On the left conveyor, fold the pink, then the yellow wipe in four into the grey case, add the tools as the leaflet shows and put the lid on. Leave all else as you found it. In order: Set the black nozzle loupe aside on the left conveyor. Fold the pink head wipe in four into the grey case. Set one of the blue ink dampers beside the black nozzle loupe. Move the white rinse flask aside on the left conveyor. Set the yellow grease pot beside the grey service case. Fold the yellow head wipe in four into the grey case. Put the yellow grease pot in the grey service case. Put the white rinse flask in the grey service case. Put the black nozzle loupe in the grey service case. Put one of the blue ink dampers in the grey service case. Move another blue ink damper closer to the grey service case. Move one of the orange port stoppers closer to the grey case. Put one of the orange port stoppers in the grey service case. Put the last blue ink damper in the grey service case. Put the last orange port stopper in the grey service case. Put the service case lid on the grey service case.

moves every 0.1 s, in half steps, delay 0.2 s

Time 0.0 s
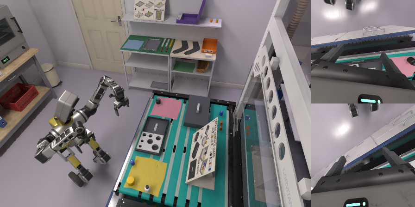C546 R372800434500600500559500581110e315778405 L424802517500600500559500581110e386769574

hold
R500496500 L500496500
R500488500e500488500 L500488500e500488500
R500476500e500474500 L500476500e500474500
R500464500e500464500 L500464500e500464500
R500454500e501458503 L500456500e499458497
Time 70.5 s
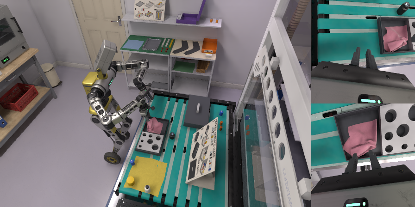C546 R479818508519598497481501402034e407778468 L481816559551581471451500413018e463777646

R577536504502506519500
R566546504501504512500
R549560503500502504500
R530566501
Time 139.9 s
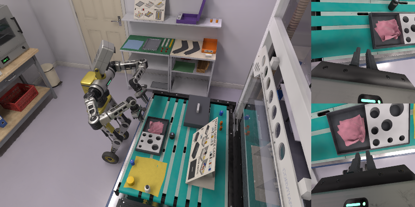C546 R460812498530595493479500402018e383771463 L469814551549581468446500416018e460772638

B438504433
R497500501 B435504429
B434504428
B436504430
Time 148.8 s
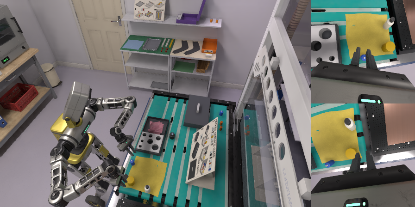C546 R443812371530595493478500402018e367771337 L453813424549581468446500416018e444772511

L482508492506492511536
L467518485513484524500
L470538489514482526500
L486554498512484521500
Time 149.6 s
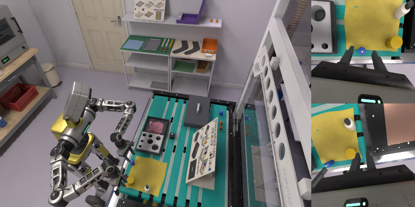C546 R443812371530595493478500402018e366771337 L448823422537591483458500409054e443775502

L501532498
L500562496
L499566497
L500552500
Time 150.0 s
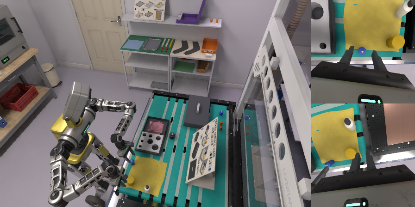C546 R443812371530595493478500402018e366771337 L447827422537591483458500409054e443777502

L500534500
L500518500500500500471
hold
L500502500
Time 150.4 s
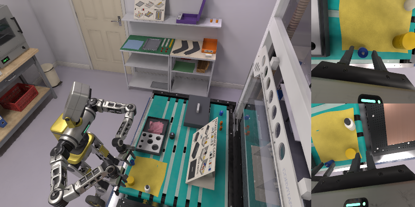C546 R443812371530595493478500402018e366771337 L447837422537591483458500409054e443783502

hold
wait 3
L504458502
L512420508
L537424521
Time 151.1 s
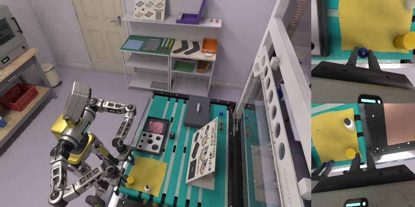C546 R443812371530595493478500402018e366771337 L447837422537592483458500409029e443783502

L563452535
L583478544
L590492548
L592500548
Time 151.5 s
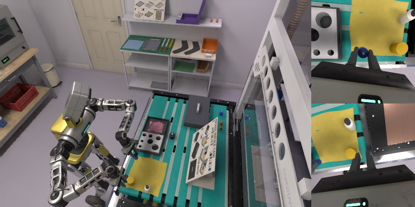C546 R443812371530595493478500402018e366771337 L457823427537591483457500410029e444777507

L592500548
L590500548
L590500548
L590500548
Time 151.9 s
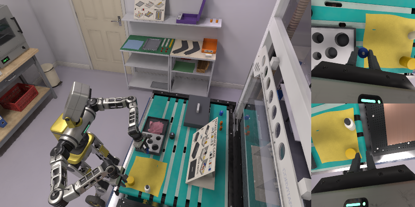C546 R443812371530595493478500402018e366771337 L477822438536592483457500409029e444777517

L592500548
L591500550
L590500548
L589504547
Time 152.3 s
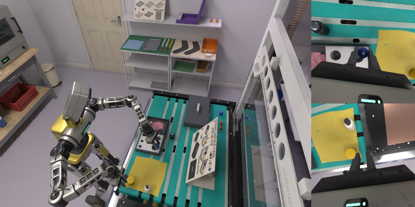C546 R443812371530595493478500402018e366771337 L497823448536592483457500410029e444778522

L583514544
L562536533
L536556518
L515560507
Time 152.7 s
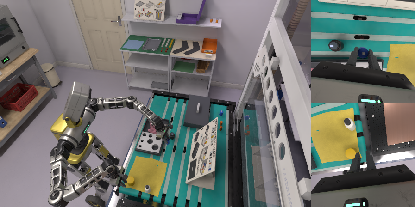C546 R443812371530595493478500402018e366771337 L515825459536592483458500409029e444779519

L504550502
L501532498
L499516497500500500519
L498506499
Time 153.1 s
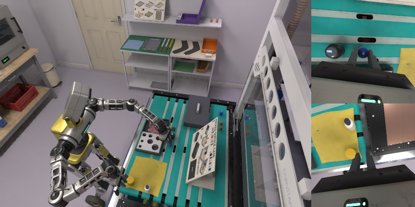C546 R443812371530595493478500402018e366771337 L518836460537591483458500409029e444784517

hold
hold
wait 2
R540496503500490485540 L500454500
R583492507501480470540 L497408501
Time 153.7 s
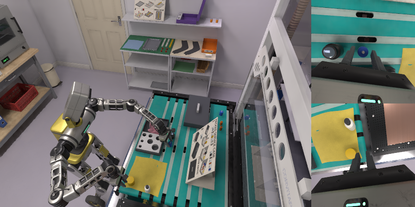C546 R443812371530595493478500402018e366771337 L518838460537591483458500409048e444786517

R600488508499478462530 L485390509502500501500
R600488508498478460500 L466406522505500504500
R600492508498478460500 L439432538504500506500
R592504506496480461500 L415460552506500507500e482476588
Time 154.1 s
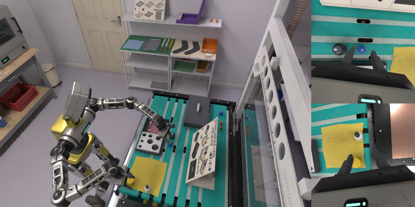C546 R457811372547588498489503401062e370773338 L516822461537591483457500409048e444778519

R570532505494482464500 L406476558506500507500e476480592
R542556504496486470500 L404478557506498507500
R518544499498492481500e491522496 L402478557505498509500
R504516500 L402478557505500509500
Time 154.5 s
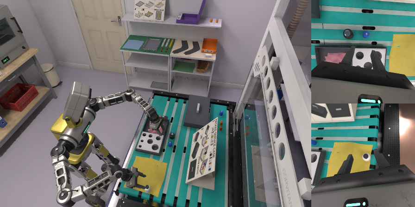C546 R476813374568573504505501400062e374778339 L500811470533593486457502410048e440772535

L403478559505500509500
L403480559506500507500
L404478557506500507500
L410478554506498507500
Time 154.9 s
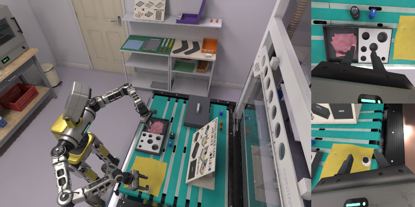C546 R478818374574567506509500400062e373781339 L480806483529595490458503409048e433770551

L443488533504498506500
L479498512
hold
hold
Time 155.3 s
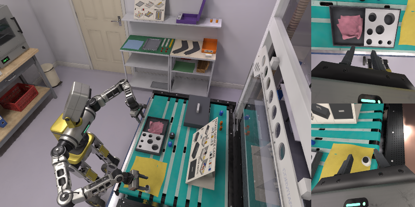C546 R478818374574567506508500400062e372781339 L462802493526596493458505409048e425770562

hold
hold
R500540500
R502578501
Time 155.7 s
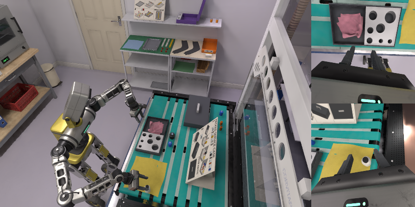C546 R478818374574567506508500400062e372781339 L462802493525597493458505409048e425770562

R500588500
R500568500
R499542502
R500518500500500500471
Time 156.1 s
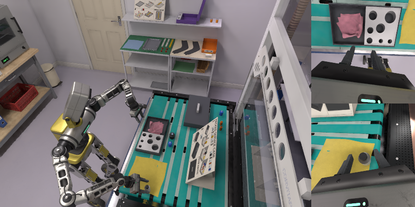C546 R478833374574567506508500400062e373786339 L462802493525597493458505409048e425770562

R500506500
R500504500
hold
hold
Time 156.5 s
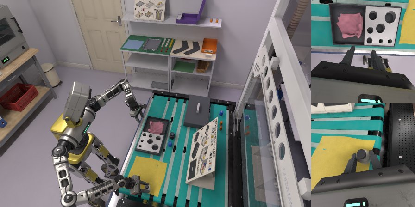C546 R478836374574567506508500400037e373789340 L462802493525597493458505409048e425770562

R501460503500500500496
R506420511e507462499
R523420541
R538452570
R549478586
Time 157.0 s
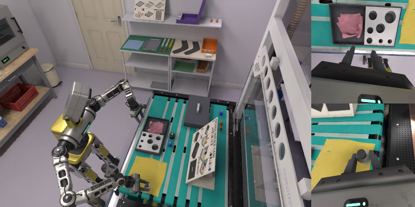C546 R479828375574567506508500400037e373785339 L462802493525597493458505409048e425770562

R551492591
R552498594e572496559
R552500594
R551498591
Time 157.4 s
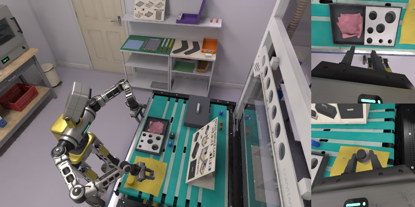C546 R488822392574567506508500400037e387784348 L462802493525597493458505409048e425770562

R550498593
R550500593
R550502593
R551504591
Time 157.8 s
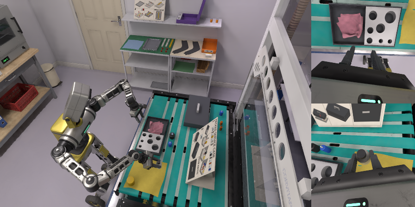C546 R499822412574567506508500400037e402784364 L462802493525597493458505409048e425770562

R549510586
R536534565
R521556540
R509562515
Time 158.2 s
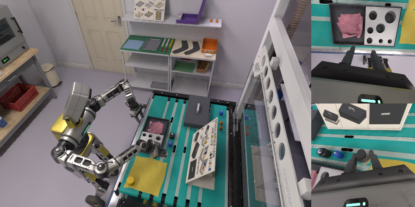C546 R510823432574567506508500400037e412785385 L462802493525597493458505409048e425770562

R503552503
R501532498
R500516500500500500519
R501506498
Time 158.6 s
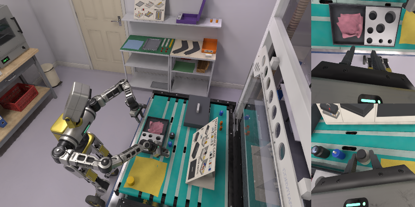C546 R513834437574567506508500400037e413791393 L462802493525597493458505409048e425770562

hold
hold
hold
hold
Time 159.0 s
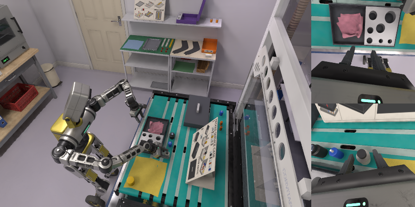C546 R513837437574567506508500400056e413792393 L462802493525597493458505409048e425770562

R500454500
R498410499
R495388498501500503500e504436486
R487400490501502507500
R464424468500502511500
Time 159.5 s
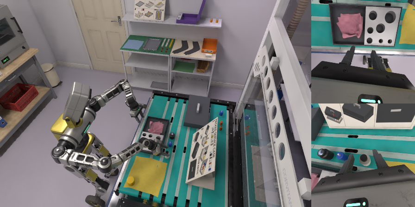C546 R513825437574567506508500400056e413787392 L462802493525597493458505409048e425770562

R436454447500504515500 L499500493500502500528
R421474431500504515500 L493498453498510499500
R416488429500504515500 L487496413497516501500
R415496426500504515500 L484496394497518501500
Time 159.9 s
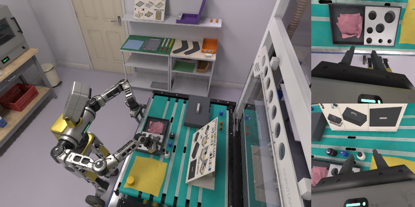C546 R503810429568573504506500400056e411777382 L462802492525597493457504410065e426769562

R415496426501506518500 L483498391496520500500e542482422
R414494428501506518500 L483498391494520499500e536482422
R414494428499504517500 L485496392495520498500e533488418
R412494427499504517500 L485496392496520498500
